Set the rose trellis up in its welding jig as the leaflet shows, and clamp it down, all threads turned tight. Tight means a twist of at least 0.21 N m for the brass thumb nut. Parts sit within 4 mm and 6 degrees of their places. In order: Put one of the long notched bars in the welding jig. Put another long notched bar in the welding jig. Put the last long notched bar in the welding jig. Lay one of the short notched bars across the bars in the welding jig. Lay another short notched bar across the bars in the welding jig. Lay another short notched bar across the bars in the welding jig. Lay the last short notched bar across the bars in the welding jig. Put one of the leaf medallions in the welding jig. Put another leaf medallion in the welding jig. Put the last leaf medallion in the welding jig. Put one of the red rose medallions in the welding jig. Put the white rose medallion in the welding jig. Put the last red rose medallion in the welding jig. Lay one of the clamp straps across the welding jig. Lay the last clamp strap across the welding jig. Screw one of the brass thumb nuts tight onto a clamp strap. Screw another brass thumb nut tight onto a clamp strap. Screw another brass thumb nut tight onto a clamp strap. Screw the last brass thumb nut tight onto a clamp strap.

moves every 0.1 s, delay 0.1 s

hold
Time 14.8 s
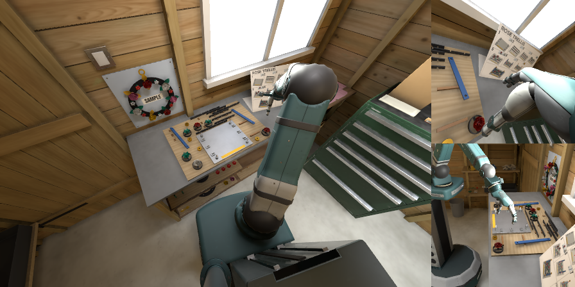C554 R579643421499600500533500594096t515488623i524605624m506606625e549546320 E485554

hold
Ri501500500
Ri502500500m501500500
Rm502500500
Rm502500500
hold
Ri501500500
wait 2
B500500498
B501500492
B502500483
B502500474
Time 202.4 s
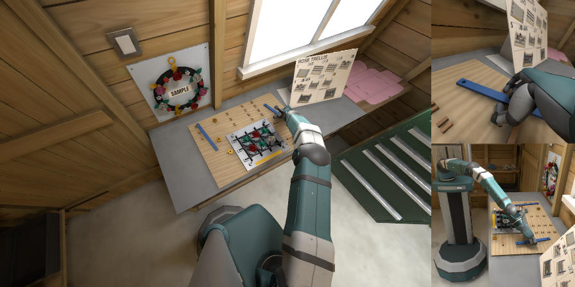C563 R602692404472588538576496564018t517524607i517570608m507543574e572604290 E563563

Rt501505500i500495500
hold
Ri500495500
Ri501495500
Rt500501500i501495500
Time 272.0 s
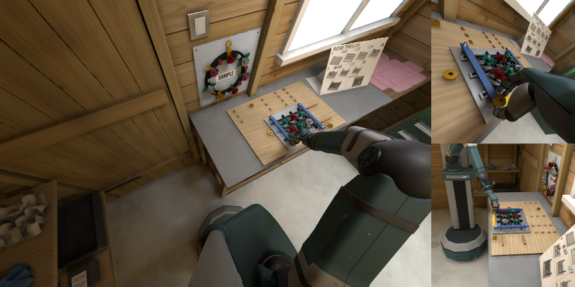C562 R609679346491599506559500581037t511520624i525572625m507574625e575558268 E563563

hold
Ri499500501
hold
R500497500t501500500
R499486500
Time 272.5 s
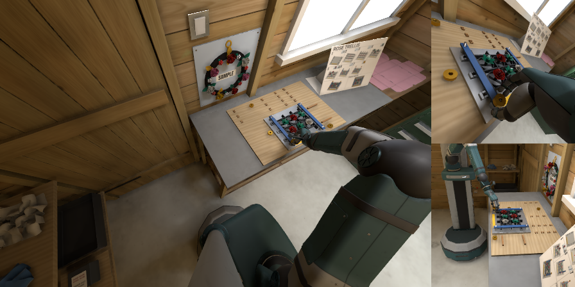C562 R609679346491599506559500581037t514520624i524573626m506573625e575558268 E563563

R496476499t501498501i500502500m500503501
R481475496500496500500m500503500
R465481494499493499500i500502500
R452490492499490498500t500499500
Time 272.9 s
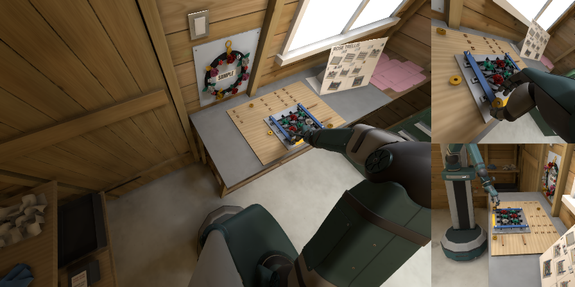C562 R604670346491599506556500583041t515519625i524575626m506575625e571553265 E563563

R447496492499488498500
R445500491499488499500
R444500491499488499500
R443500491499487499500
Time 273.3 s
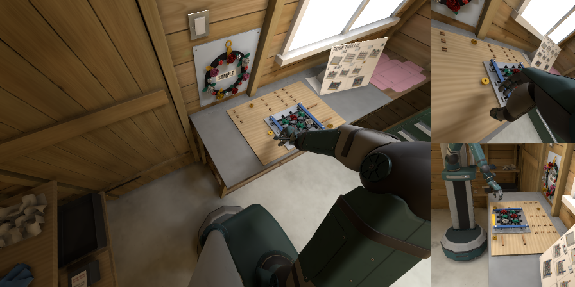C562 R583669342493600504542500591042t515518625i524575626m506576625e563547262 E563563

R443500491499486498500
R443500492499486499500
R442500492499486499500
R442500491499485499500
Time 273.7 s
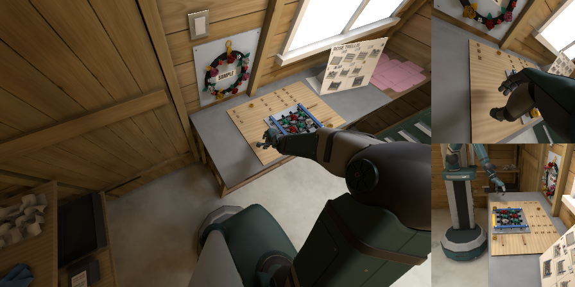C562 R561669338495600501524500597042t515518625i524575626m506576625e554544260 E563563

R442500490500485499500
R442500491500485499500
R442500491500485499500
R442500491500485499500
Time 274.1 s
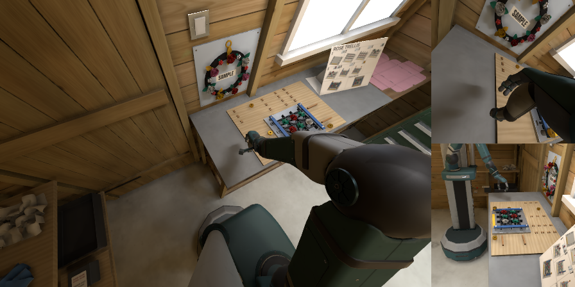C562 R539669334497600500502500600042t515518625i524575626m506576625e545542258 E563563

R443500490500485499500
R444500490500485498500
R448501491500486499500
R461506493500490499500
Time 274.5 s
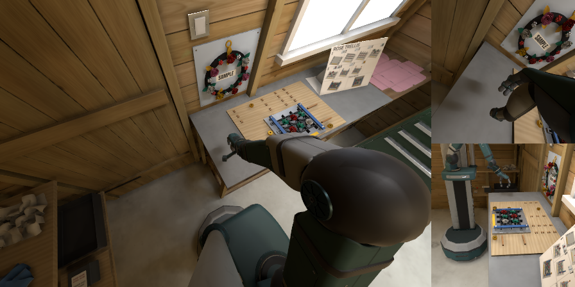C562 R517669331500600500481500598042t515518625i524575626m506576625e536541257 E563563

R475510496500494500500
R488508498500497500500
R494503499
hold
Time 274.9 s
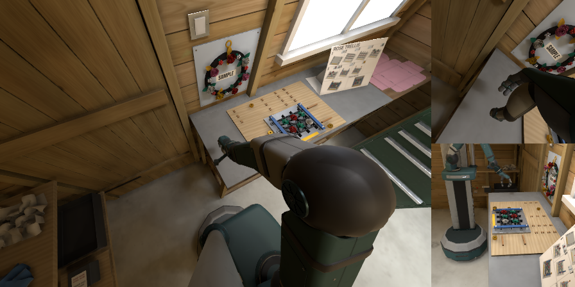C563 R508672329501600500473500596042t515518625i524575626m506576625e531543258 E563563

R499500500
hold
hold
B503500500
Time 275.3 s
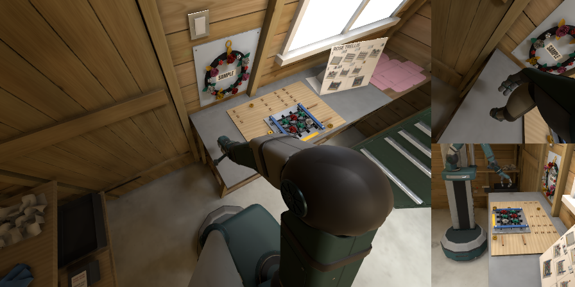C562 R508672329501600500473500596042t515518625i524575626m506576625e531543259 E563563

B510500499
B521500499
B533500499
B544500499
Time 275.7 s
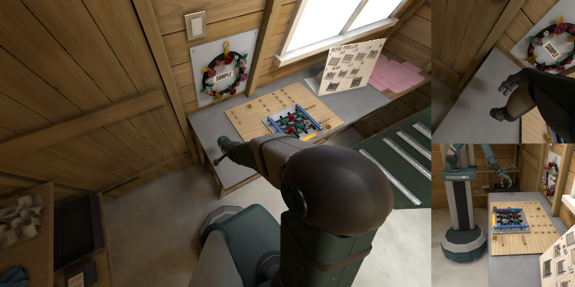C562 R508672329501600500473500596042t515518625i524575626m506576625e530543258 E563563

B554500498
B561500498
B566500498
B568500499
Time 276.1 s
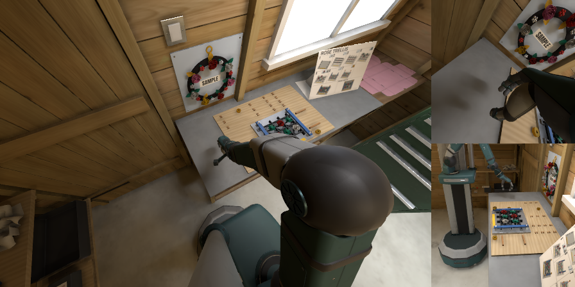C562 R508672329501600500473500596042t515518625i524575626m506576625e528543257 E563563

B570500499
B570500498
B567500498
B561500498
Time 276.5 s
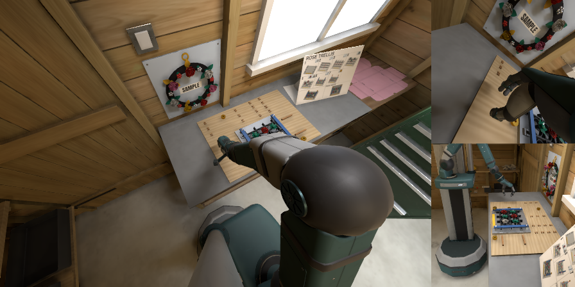C563 R508672329501600500473500596042t515518625i524575626m506576625e528543257 E563563

B554500499
B545500499
B535500499
B524500500
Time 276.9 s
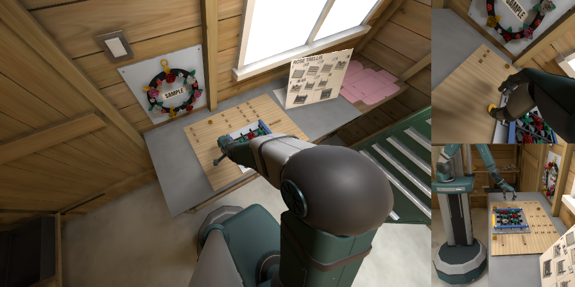C563 R508672329500600500473500596042t515518625i524575626m506576625e529543257 E563563

B512500500
hold
hold
hold
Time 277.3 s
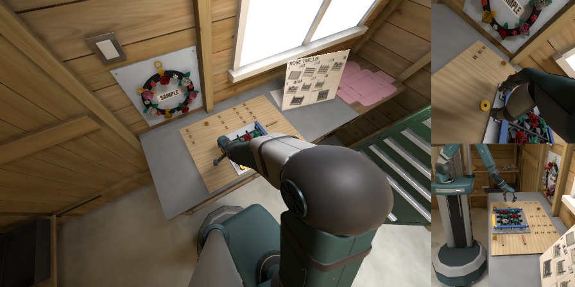C562 R508672329501600500473500596042t515518625i524575626m506576625e531543259 E563563

hold
hold
hold
R499514500
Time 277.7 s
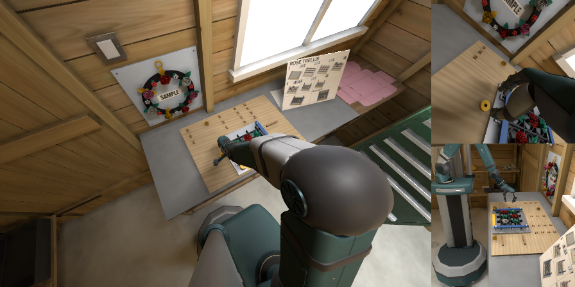C562 R508672329501600500473500596042t515518625i524575626m506576625e531543259 E563563

R499527500
R498533500
R498529500
R499525499
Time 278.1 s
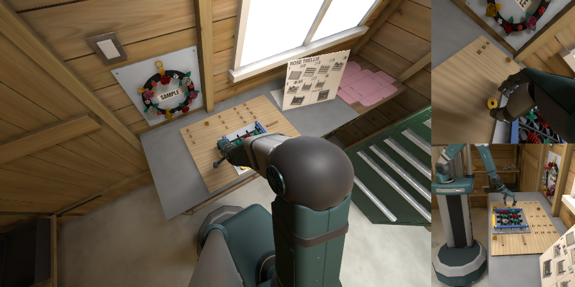C563 R507682329500600500473500596042t515518625i524575626m506576625e529548265 E563563

R500520500
R500512500
hold
hold
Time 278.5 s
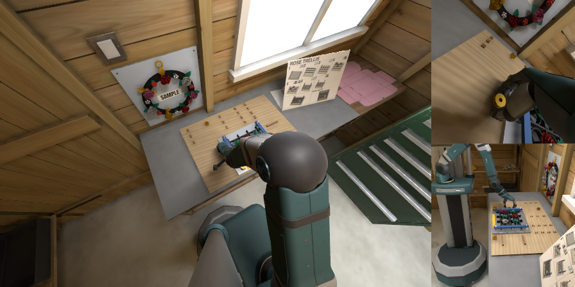C563 R507689329500600500473500596042t515518625i524575626m506576625e527554270 E563563

Rt500506500i500494500m500495500
hold
Ri500494500
Rt500505500i500494500m500495500
